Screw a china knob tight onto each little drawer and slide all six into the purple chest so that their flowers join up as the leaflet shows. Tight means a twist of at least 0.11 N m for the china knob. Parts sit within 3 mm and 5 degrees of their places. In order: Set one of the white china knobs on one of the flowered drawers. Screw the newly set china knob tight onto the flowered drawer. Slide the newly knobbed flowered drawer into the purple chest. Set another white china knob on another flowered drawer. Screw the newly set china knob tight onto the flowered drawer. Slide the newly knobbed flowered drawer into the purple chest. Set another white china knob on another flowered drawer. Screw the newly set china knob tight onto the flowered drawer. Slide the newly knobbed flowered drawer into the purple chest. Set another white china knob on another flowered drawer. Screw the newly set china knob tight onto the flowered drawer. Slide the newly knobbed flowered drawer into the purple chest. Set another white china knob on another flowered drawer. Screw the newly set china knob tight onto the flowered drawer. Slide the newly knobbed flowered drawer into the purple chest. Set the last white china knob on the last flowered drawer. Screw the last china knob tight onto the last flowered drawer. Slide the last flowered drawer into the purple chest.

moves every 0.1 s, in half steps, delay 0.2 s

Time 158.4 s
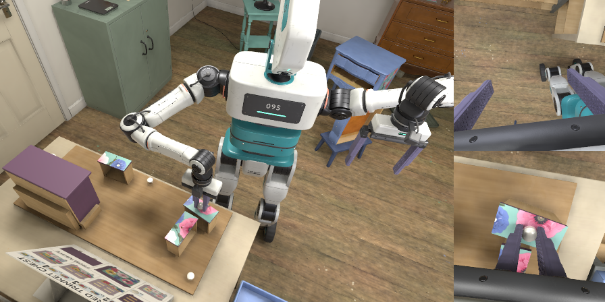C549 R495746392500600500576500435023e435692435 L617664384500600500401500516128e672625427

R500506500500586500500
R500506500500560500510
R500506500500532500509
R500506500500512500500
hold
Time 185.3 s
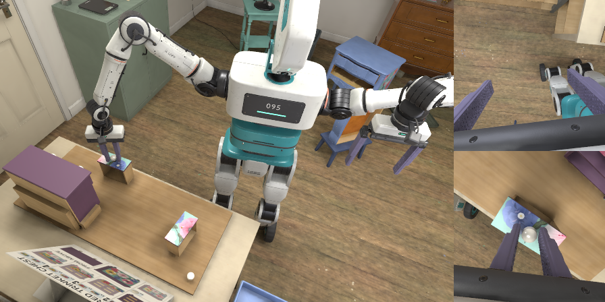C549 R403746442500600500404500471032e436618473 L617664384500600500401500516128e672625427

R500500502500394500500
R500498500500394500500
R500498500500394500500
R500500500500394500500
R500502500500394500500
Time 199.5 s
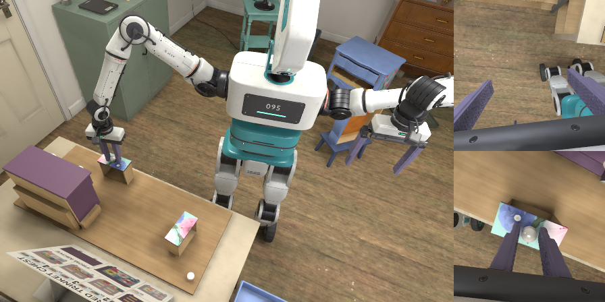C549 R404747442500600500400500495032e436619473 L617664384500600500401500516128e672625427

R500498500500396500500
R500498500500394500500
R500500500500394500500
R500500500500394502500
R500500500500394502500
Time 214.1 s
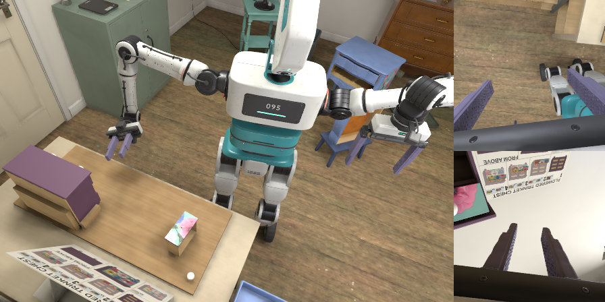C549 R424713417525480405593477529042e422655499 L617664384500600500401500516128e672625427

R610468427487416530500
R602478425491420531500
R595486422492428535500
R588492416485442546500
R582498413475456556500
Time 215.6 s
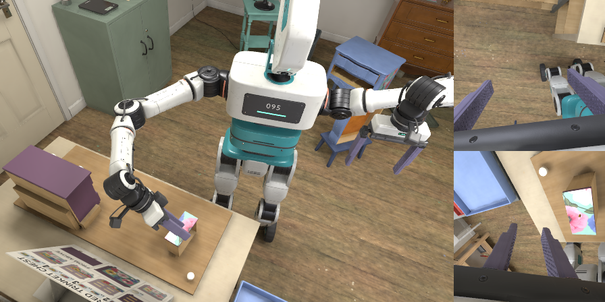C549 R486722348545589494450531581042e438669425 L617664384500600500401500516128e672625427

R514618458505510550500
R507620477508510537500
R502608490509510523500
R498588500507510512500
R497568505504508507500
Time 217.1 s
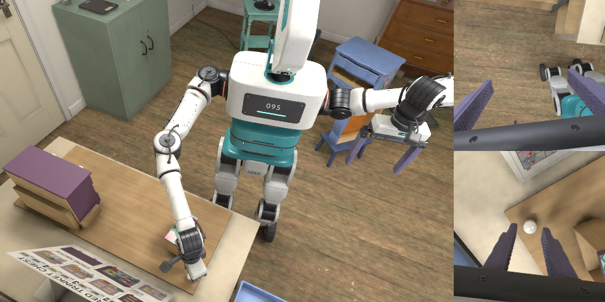C549 R490766337500600500451500587042e466681407 L617664384500600500401500516128e672625427

R498534500
R500526500
R500516500
R500510500
hold
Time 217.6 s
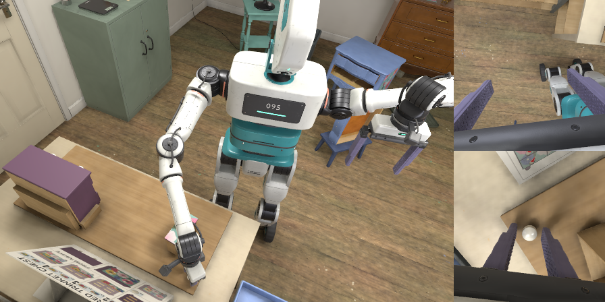C549 R489773337500600500452500587042e469685406 L617664384500600500401500516128e672625427

hold
R500500500500500500460
R500500500500500500460
R500500500500500500460
hold
R500500500500500500470
hold
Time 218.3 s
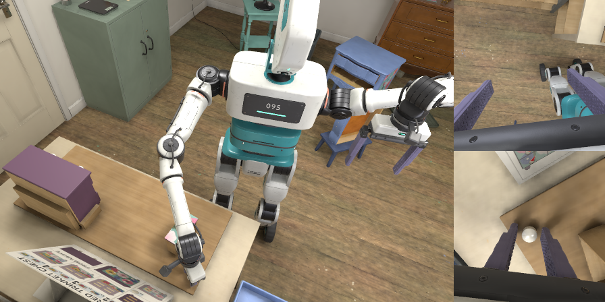C549 R489773337500600500452500587023e469685407 L617664384500600500401500516128e672625427

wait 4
R500484500500498500500
R500466500500494500500
R498440501500476500500
R498418508500454500500
R496406518500434500500
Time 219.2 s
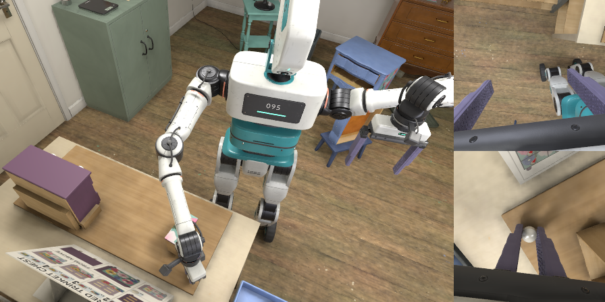C549 R489768337500600500447500585023e466681407 L617664384500600500401500516128e672625427

R491408531502418500500
R485422548502412500500
R481438563502414500500
R478460577502416499500
R474478582502420499500
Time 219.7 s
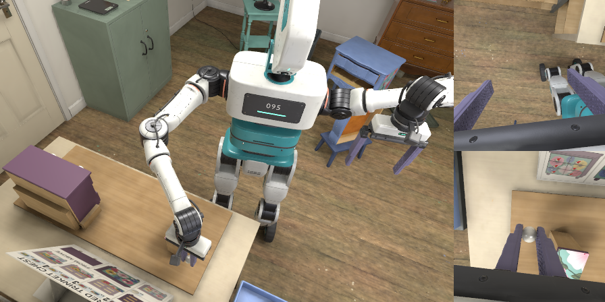C549 R486743348499600499402500522023e450669414 L617664384500600500401500516128e672625427

R476494575502438500500
R480504565504456501500
R486508552504474501500e470496530
R489508538502486499500e476496525
R494506527
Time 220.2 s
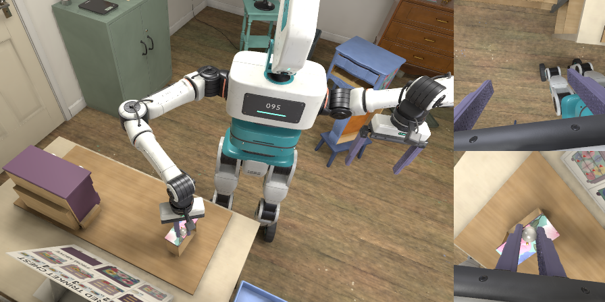C549 R480741365500600499404500471023e436667427 L617664384500600500401500516128e672625427

R495504521500498500500
R495502511
R499502504502500500500
hold
R500500500
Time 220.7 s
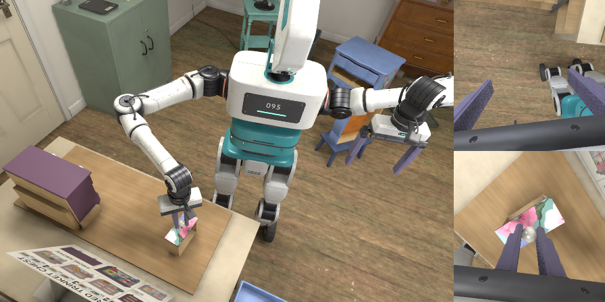C549 R479742371500600500406500467023e433667431 L617664384500600500401500516128e672625427

R500500500
R500504498
R501510496
R500512498
R500510500
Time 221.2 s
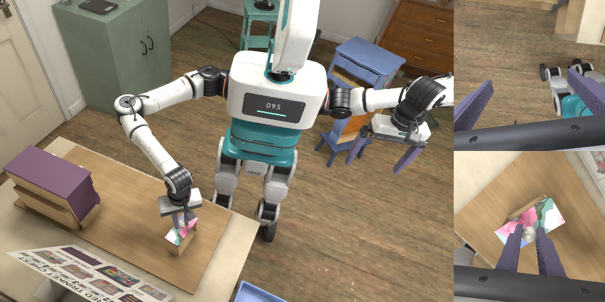C549 R479743371500600500406500467023e434668430 L617664384500600500401500516128e672625427

R500508500
R500506500
R500508500
R500510500
hold
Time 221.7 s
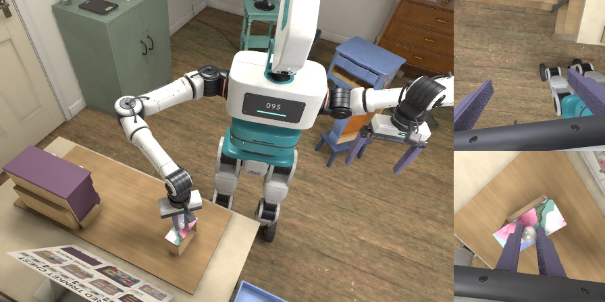C549 R479746371500600500406500467023e434669430 L617664384500600500401500516128e672625427

hold
hold
R500504500500516500500
R500506500500536500500
R500506500500564500500
R498506500498590500500
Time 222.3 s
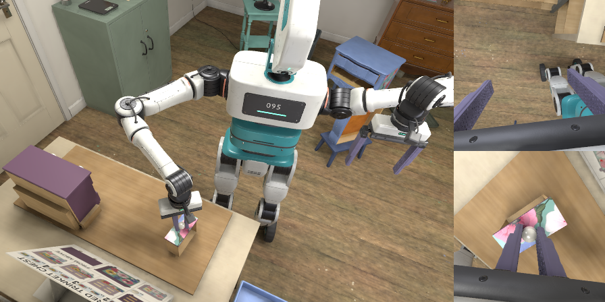C549 R479746371500600500403500476023e434669430 L617664384500600500401500516128e672625427

R498506500498602500500
R500506500500604498500e498496501
R500506500500604498500
R500506500500606500500
R500506500500606500500
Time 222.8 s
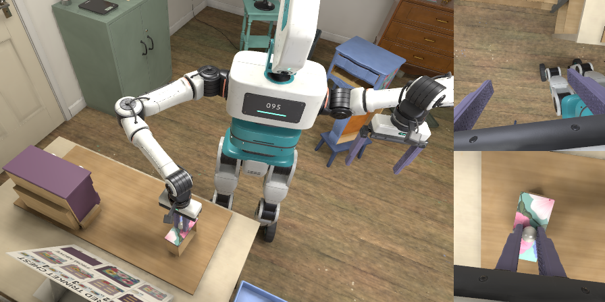C549 R479746371500600500425500566023e434669430 L617664384500600500401500516128e671625427

R500506500500604500500
R500506500498604500500
R500506500498604500500
R500506500500604500500
R500506500500606500500e500498500
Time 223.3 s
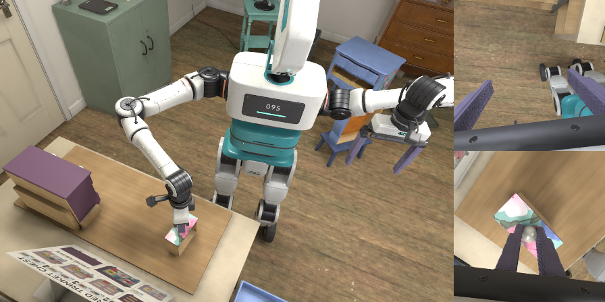C549 R479746371500600500505500600023e434670430 L617664384500600500401500516128e671625427

R500506500498606500500
R500506500498604500500
R500506500500604500500
R500506498500604500500
R500506498500606500500e500500500
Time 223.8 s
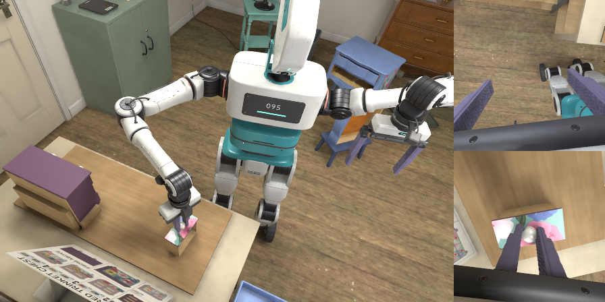C549 R479746371500600500591500542023e434670430 L617664384500600500401500516128e672625427

R500506500500606500500
R498506500500604500500
R498506500500604500500
R498506500500606500500
R498506500500606500500e500500500
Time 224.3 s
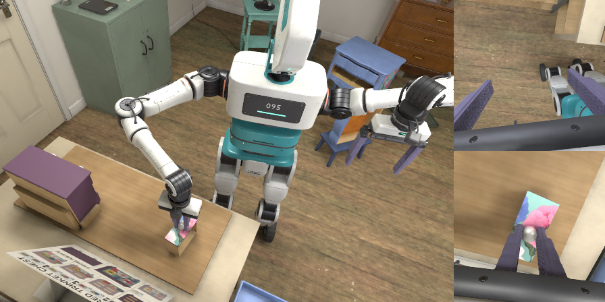C549 R479746371500600500589500455023e434671431 L617664384500600500401500516128e672625427

R498506500500604500500
R498506500500604500500
R498506500500604500500
R498506500500602500500
R498506500500584500500e500500500
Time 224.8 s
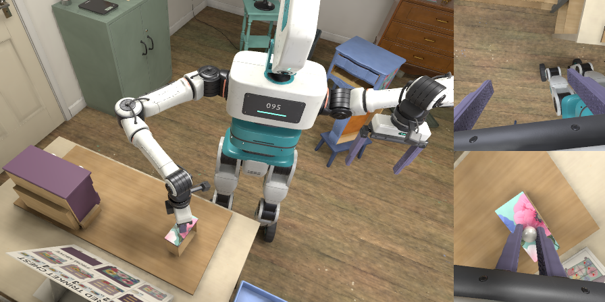C549 R479746371500600500511500401023e434671431 L617664384500600500401500516128e672625427

R498506500500560500510
R498506500500532500509
hold
hold
hold
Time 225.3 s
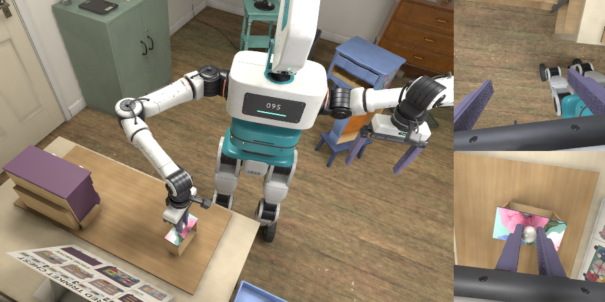C549 R479746371500600500456500410025e434671430 L617664384500600500401500516128e672625427

hold
R500498502500496500500
R500498500500474500500
R500498500500448500500
R500498500500424500500
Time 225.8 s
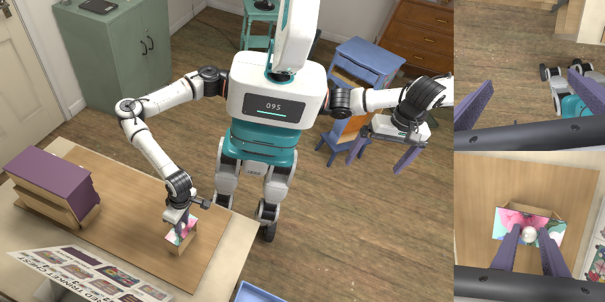C549 R479747371500600500464500407032e434671431 L617664384500600500401500516128e672625427

R500498500500408500500
R500500500500400500500e500490498
R500500500500398500500
R500498500500398500500
R500498500500400500500
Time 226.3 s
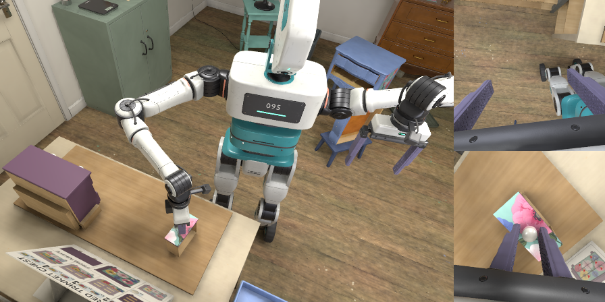C549 R479746371500600500539500408032e434670430 L617664384500600500401500516128e672625427

R500500500500400500500
R500500500500398500500
R500500500500398500500
R500500500500398500500
R500500500500398500500e500496500
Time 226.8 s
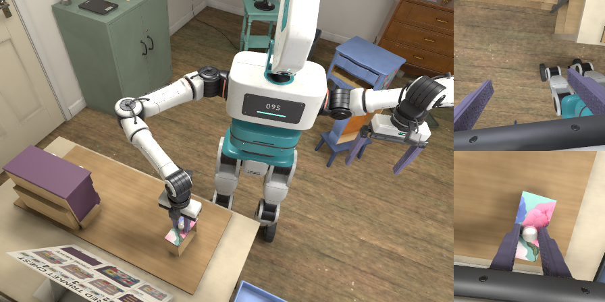C549 R479746371500600500599500490032e434670430 L617664384500600500401500516128e672625427

R500500500500400500500
R500498500500400500500
R500500500500398500500
R500500500500398500500
R500500500500400500500e500492498
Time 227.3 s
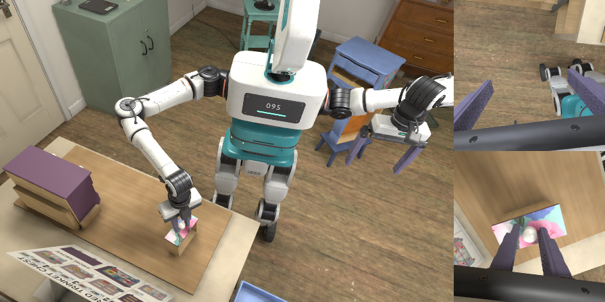C549 R479746371500600500571500570032e434670430 L617664384500600500401500516128e672625427

R500500500500400500500
R500500500500398498500
R500500500500398498500
R500500500500398500500
R500500500500398502500
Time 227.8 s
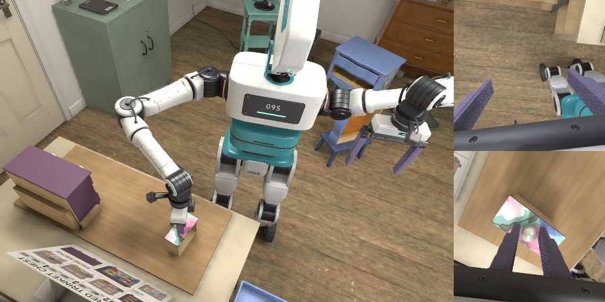C549 R479746371500600500482500598032e434670430 L617664384500600500401500516128e672625427

R500500500500400500500
R500500500500400500500e500496500
R500500500500398500500
R500500500500398500500
R500502500500402500500
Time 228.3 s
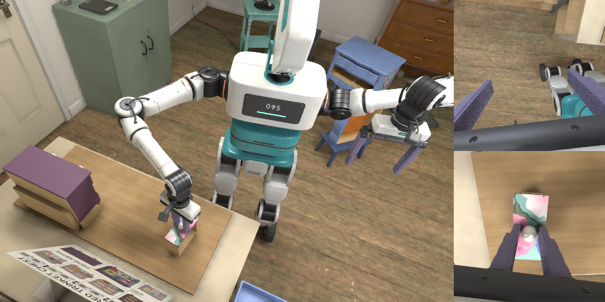C549 R479746371500600500405500531032e434669430 L617664384500600500401500516128e672625427

R500502500500422500500
R500500500500448502500
R500500500500474502500
R500500500500492500500
hold
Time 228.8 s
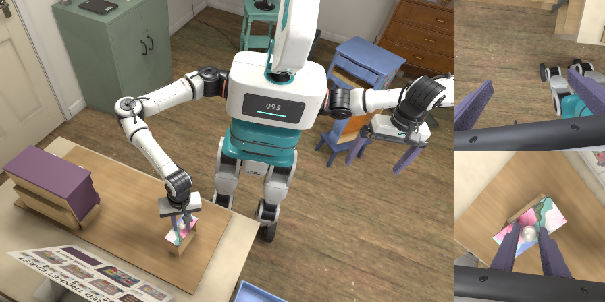C549 R479746371500600500405500470032e434670430 L617664384500600500401500516128e672625427

R500500500500500500468
hold
hold
hold
hold
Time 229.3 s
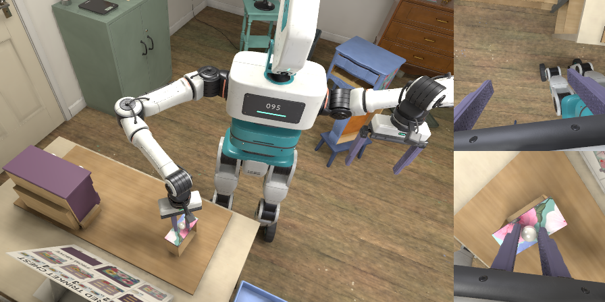C549 R479746371500600500405500468023e434670430 L617664384500600500401500516128e672625427

hold
R500502500500516500500e500492498
R500506500500536500500
R500506500500564500500
R500506500500590500500
R500506500500602500500
